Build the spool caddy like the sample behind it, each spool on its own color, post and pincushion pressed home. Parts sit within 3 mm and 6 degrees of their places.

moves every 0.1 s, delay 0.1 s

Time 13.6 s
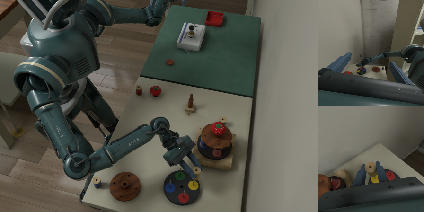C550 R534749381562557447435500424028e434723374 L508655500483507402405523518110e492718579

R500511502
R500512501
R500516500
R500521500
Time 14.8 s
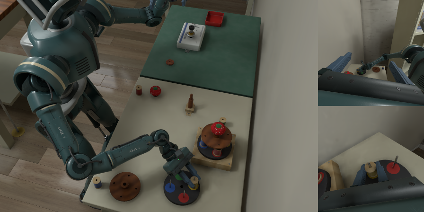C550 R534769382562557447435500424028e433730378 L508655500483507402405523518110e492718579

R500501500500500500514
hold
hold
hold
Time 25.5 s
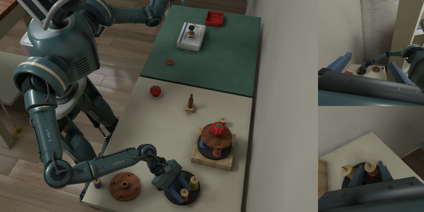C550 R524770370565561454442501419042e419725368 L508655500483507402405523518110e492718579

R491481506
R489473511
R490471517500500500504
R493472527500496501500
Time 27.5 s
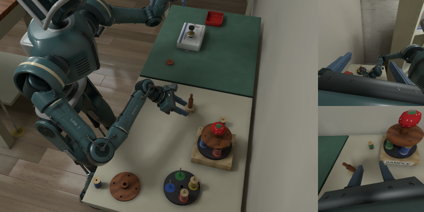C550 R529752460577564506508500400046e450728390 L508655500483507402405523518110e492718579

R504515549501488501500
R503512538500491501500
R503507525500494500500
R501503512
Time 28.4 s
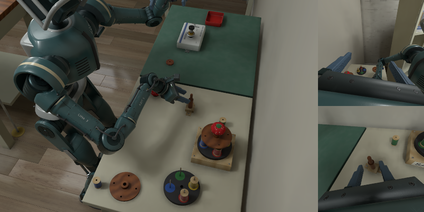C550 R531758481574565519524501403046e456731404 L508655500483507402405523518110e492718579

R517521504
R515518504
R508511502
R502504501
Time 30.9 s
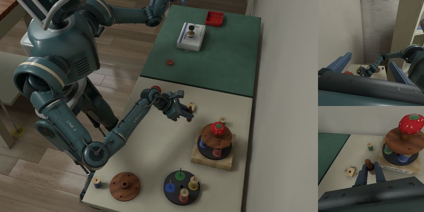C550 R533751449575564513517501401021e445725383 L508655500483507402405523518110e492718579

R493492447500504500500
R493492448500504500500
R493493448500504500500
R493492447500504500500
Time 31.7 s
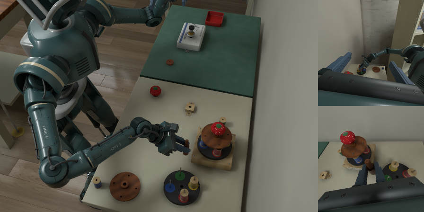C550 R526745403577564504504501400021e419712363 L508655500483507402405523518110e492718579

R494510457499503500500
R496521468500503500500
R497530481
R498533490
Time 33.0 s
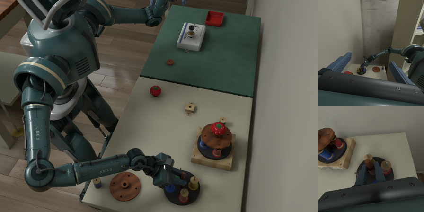C550 R523762382577564499499501400021e410714361 L508655500483507402405523518110e492718579

R500512501
R500511500
R500507500
R500503500
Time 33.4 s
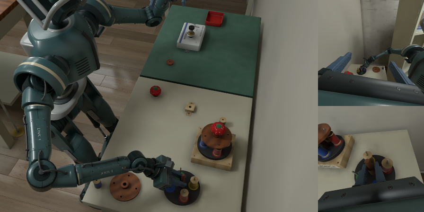C550 R523767382577564499499501400021e410716362 L508655500483507402405523518110e492718579

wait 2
R500504500
R500508500
R500512500
R500515500
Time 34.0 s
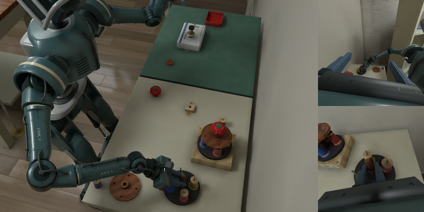C550 R523767382577563499499501400021e410716362 L507655500483507402405523518110e492718579

R500515500
hold
hold
R500510500
R500505500
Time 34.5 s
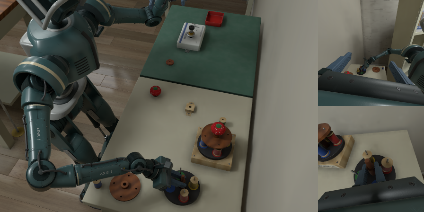C550 R523767382578562499499501400021e410717362 L507655501483506402405524518110e492718579

R500501500
R500497500
R501496500
hold
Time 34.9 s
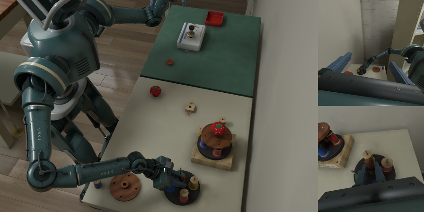C550 R523767382577564499499501400021e410716362 L508655500483507402404523518110e492718579

hold
R501496500500500500510
R500496500500500500508
hold
hold
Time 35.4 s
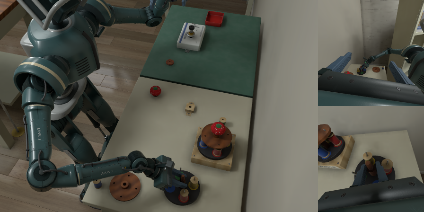C550 R523766382577564499499501400031e410715362 L508655500483507402405523518110e492718579

hold
R500501500
hold
hold
R493492501
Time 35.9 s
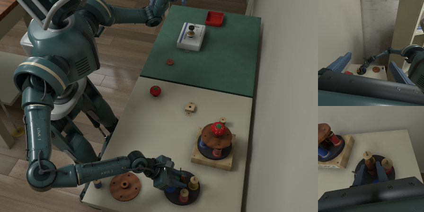C550 R523766382577564499498501400029e410715362 L508655500483507402405523518110e492718579

R485484502500500500521
R481477507
R483474516500500499500
R492476530500501499500
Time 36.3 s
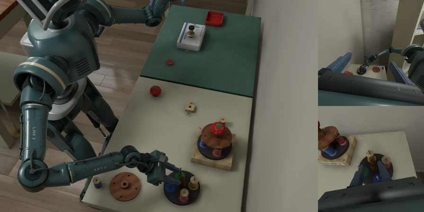C550 R517759385577564499498501400043e406712360 L508655500483507402405523518110e492718579

R501480543500501498500
R508483550500501497500
R512485550500502497500
R516486550500502498500
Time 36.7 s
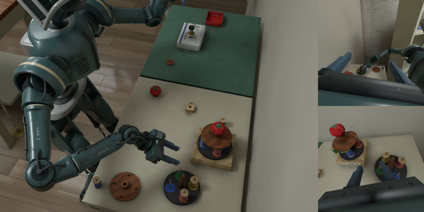C550 R518749406579561497496501400050e414716363 L508655500483507402405523518110e492718579

R521488549500502498500
R526491547500501498500
R529492544500501498500
R533494542500502498500
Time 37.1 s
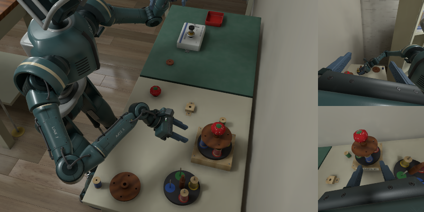C550 R528745423581559496494501400050e429722370 L508655500483507402405523518110e492718579

R536495540500502498500
R538497538500501498500
R540497536500501497500
R541500535
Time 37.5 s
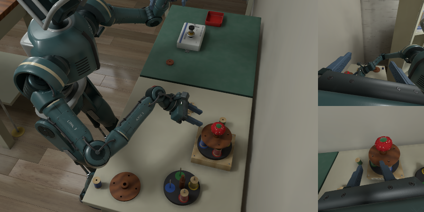C550 R546743442582556493491501400050e452725390 L508655500483507402405523518110e492718579

R540505534500501498500
R535515529500501498500
R528527524
R519537515500500499500
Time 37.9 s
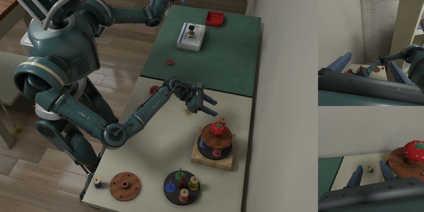C550 R560747454583555492490501400050e460724404 L508655500483507402405523518110e492718579

R510541508
R504536502
R501526500
R499514499
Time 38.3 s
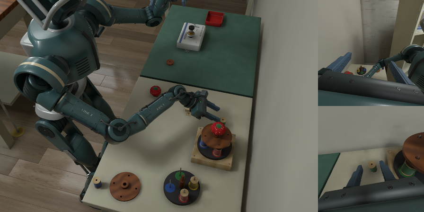C550 R564762458584554492490501401050e461729413 L508655500483507402405523518110e492718579

R499506500
hold
hold
R508507499
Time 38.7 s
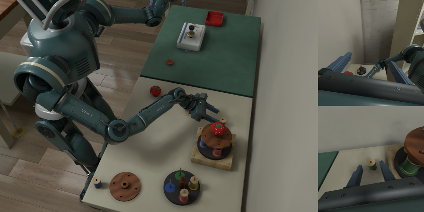C550 R564765458584554492490501401050e461731413 L508655500483507402405523518110e492718579

R516515498
R519518498
R516516499
R509509499
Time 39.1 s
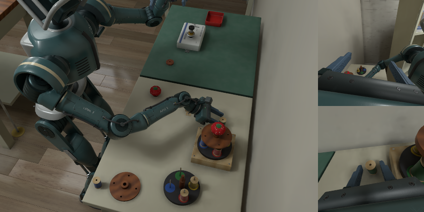C550 R570771457584554492490501401050e462730419 L508655500483507402404523518110e492718579

hold
R500500500
hold
R500500500500500500460
R500500500500500500460
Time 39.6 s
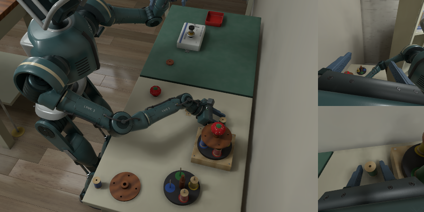C550 R572772457584554492490501401049e463730421 L508655500483507402405523518110e492718579

R500500500500500500460
R500500500500500500464
hold
hold
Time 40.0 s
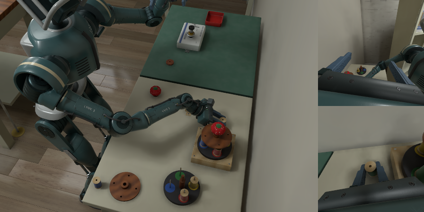C550 R572772457584554492490501401028e463730421 L508655500483507402405523518110e492718579

R500498500
R500489500
R500478500
R500467499
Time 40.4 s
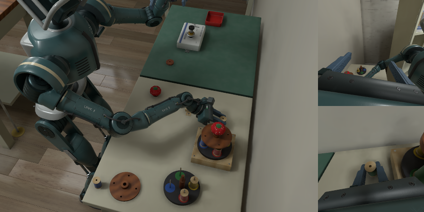C550 R572769457584554492490501401028e463729421 L508655500483507402405523518110e492718579

R501459498
R501456494
R502457490
R503459481500502500500
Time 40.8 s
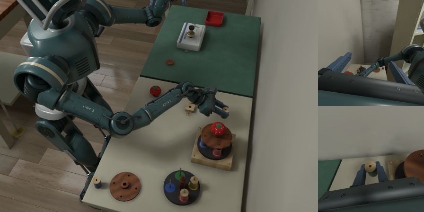C550 R572752455584554492490501400028e465723416 L508655500483507402405523518110e492718579

R504462474500505500500
R506467463500510500500
R507474455500513500500
R507482448500513500500
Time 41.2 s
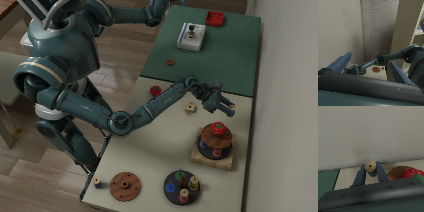C550 R574735439582554482477501403028e467714409 L508655500483507402405523518110e492718579

R505488446500512500500
R501493444500513500500
R497496444500513499500
R492499444500513500500
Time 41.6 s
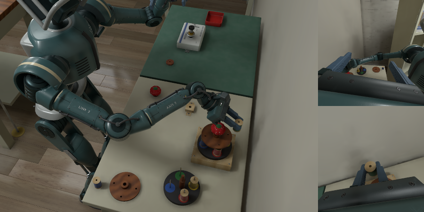C550 R575732416577554467460501409028e465712403 L508655500483507402405523518110e492718579

R487501446500512500500
R482503448500512500500
R478506449499512500500
R475508451499512500500
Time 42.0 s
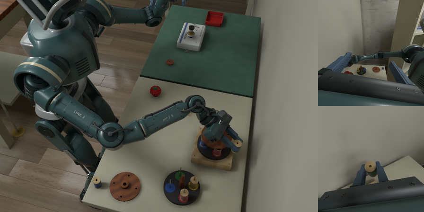C550 R569732395571554455446501416028e461712396 L508655500483507402405523518110e492718579

R473509452500512500500
R473509453500512500500
R475511457500511500500
R484514472500507500500
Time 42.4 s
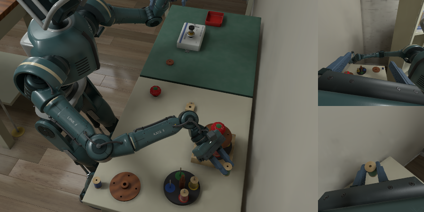C550 R557736375562554443432501427028e453715386 L508655500483507402405523518110e492718579

R493517487500503501500
R498511496
R499504500
hold
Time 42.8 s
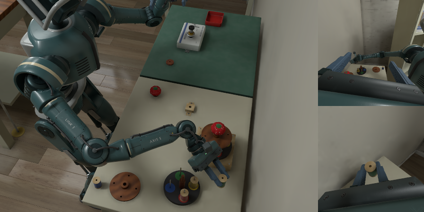C550 R554742369559554440428500430028e449717383 L508655500483507402405523518110e492718579

hold
B499500500
B491503500
B478507500
B464512500
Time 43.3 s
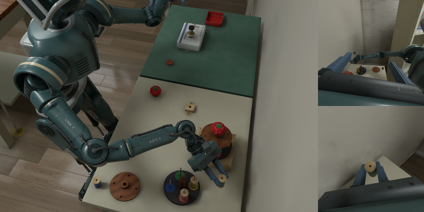C550 R553742370559555440428500430028e448717384 L507655500483507402404523518110e491718580

B453516500
B447518500
B447518500
B451516500
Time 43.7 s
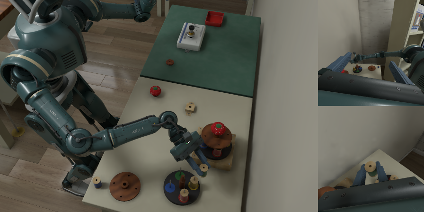C550 R537742381559554440429500430028e432717395 L491655512483507402405523519110e475718591

B460513500
B473509501
B489504500
hold
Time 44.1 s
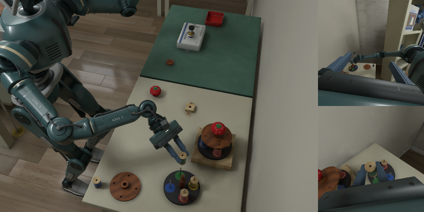C550 R520741393559554440429500430028e416717406 L474655523483506402405524518110e459718602

hold
hold
hold
hold
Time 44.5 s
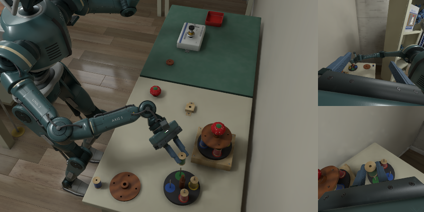C550 R521742392559554440428500430028e416717405 L475655522483507402405523518110e459718602

hold
hold
hold
R500510500
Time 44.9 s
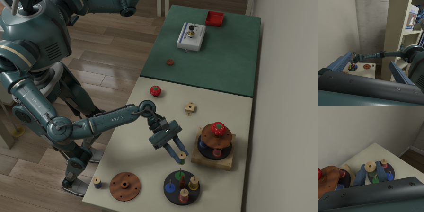C550 R521742392559554440429500430028e416717405 L475655523483507402405523518110e459718602

R501519500
R501522500
R501518500499500499500
R500511500
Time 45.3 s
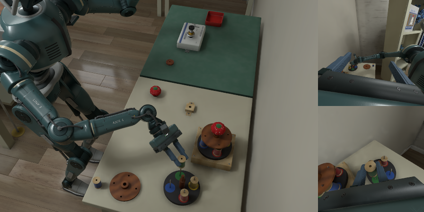C550 R521749392559554440428500430028e416719406 L475655523483507402405523518110e459718602

R500504500
hold
hold
R500504500
R500508500501500500500
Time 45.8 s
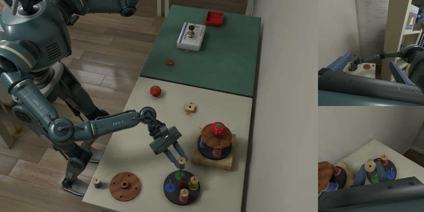C550 R521751392559553440429500430028e416721407 L475655523483507402405523518110e459718602

R500510500
R500511500
R500518500
R500525500
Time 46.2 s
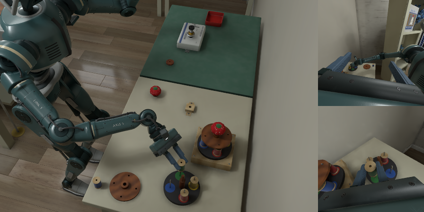C550 R521755392559554440429501430028e416722408 L475655523483507402405523518110e459718602

R500528500
R500526500
R500520500
R500513500
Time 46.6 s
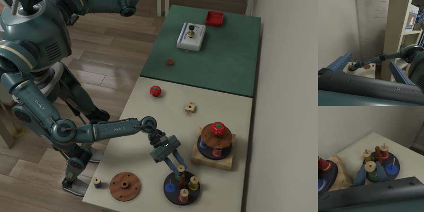C550 R521766392559554440428501430028e416726410 L475655523483507402405523518110e459718602

R500506500
hold
hold
R500501500500500501514
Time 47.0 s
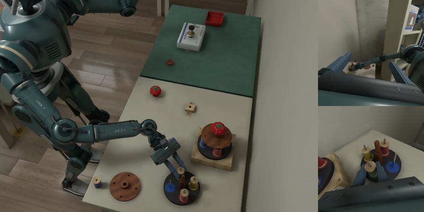C550 R521769392559554440428501430028e416727411 L475655523483507402405523518110e459718602

hold
R500501500500500500500
hold
hold
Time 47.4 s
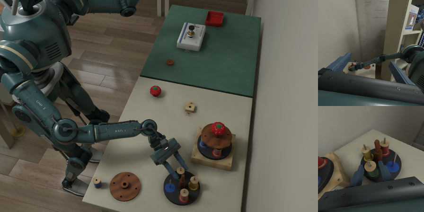C550 R521769392559554440428500430042e416727412 L475655523483507402405523518110e459718602

hold
R494493506
R487486511500500500508
R480483514
R474483515
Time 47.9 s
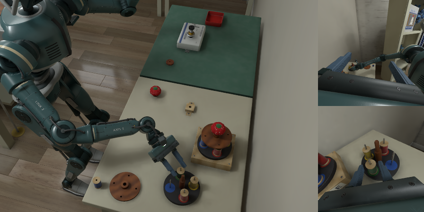C550 R519766394559554440429500430042e414727409 L475655523483507402405523518110e459718602

R465486513500498500500
R457490509501496500500
R451495505501496501500
R449497503500496501500
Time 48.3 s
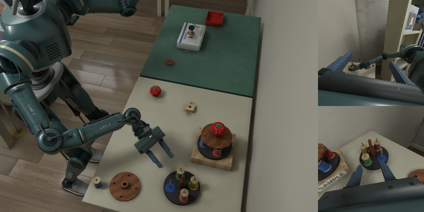C550 R502760400562554443431501427050e398727397 L475655523483507402405523518110e459718602

R449498502500495501500
R449498500500495501500
R448500498500495501500
R448501496501495501500
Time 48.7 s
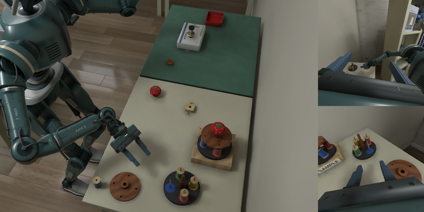C550 R482759401564555446436500423050e384724389 L475655523483507402405523518110e459718602

R449503493501495501500
R450504490501495501500
R451506487500493501500
R452508484500491501500
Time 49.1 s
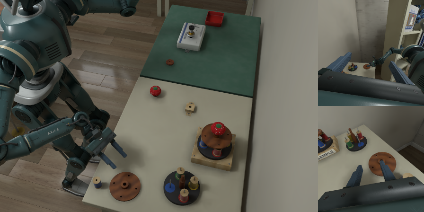C550 R460760398568556452442500418050e363713382 L475655523483507402405523518110e459718602

R454510482501491501500
R458509481501492501500
R468508484501494501500
R479506489500496501500
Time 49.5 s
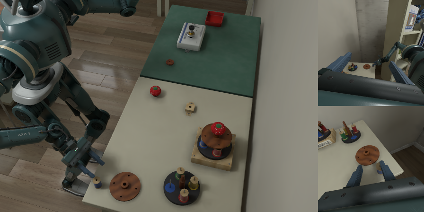C550 R440763391573557461453500412050e345692381 L475655523483507402405523518110e459718602

R490504494500498501500
hold
R500500499
hold
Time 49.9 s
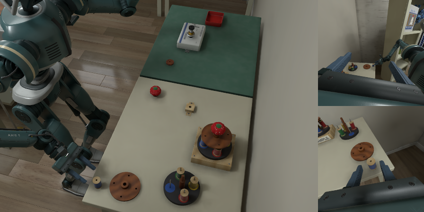C550 R435765388573558465456500410050e342686382 L475655523483507402405523518110e459718602

hold
hold
hold
R501499499
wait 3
R508508497
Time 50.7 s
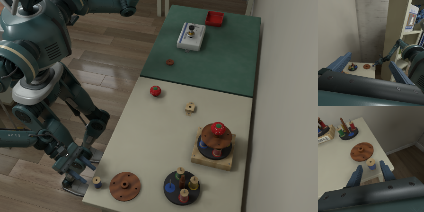C550 R435765388573558464456500410050e341686383 L475655523483507402405523518110e459718602

R515516494
R518519493
R515517493
R509510496
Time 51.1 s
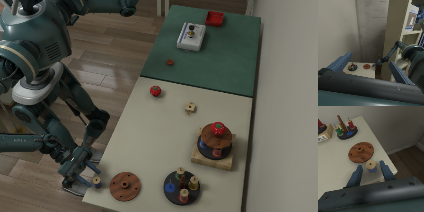C550 R440770386573558464456500410050e345692381 L475655522483507402404523518110e459718602

hold
hold
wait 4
R499500500
hold
